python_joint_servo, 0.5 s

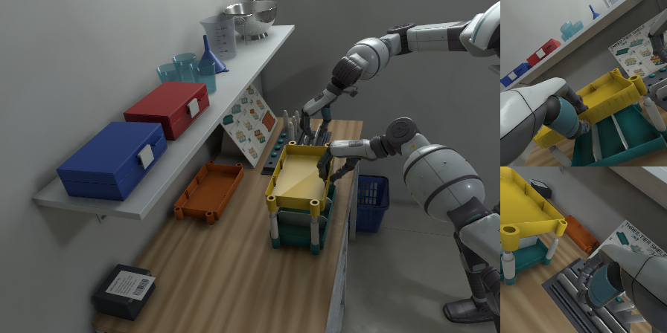R joints 76 69 -57 124 46 -69 55, 658 -310 151, 1 0 -100, 100 0 1, 14, tips 21 41 153, 34 75 154, 9 75 155. L joints 78 42 -68 130 11 -74 66, 673 15 184, 40 -12 -91, -88 24 -42, 0, tips 22 -47 153, 34 -65 155, 9 -66 155. Torso joints 452. Base. Camera 870 963 883, 4 -83 -55, -99 3 -12
right.servo_j([1.321, 1.211, -1.001, 2.162, 0.803, -1.208, 0.959])
right.gripper.move(0.014)
right.move_thumb(0.021, 0.041, 0.153)
right.move_index(0.034, 0.075, 0.154)
right.move_middle(0.009, 0.075, 0.155)
left.servo_j([1.364, 0.737, -1.186, 2.261, 0.184, -1.289, 1.144])
left.gripper.move(0.000)
left.move_thumb(0.022, -0.047, 0.153)
left.move_index(0.034, -0.065, 0.155)
left.move_middle(0.009, -0.066, 0.155)
torso.move(0.452)
base.move(0.000, 0.000, 0.000)

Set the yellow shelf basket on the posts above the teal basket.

right.gripper.move(0.013)
right.move_thumb(0.021, 0.041, 0.154)
left.servo_j([1.334, 0.738, -1.200, 2.252, 0.142, -1.266, 1.141])
left.move_thumb(0.025, -0.065, 0.147)
left.move_index(0.031, -0.057, 0.152)
left.move_middle(0.008, -0.056, 0.149)
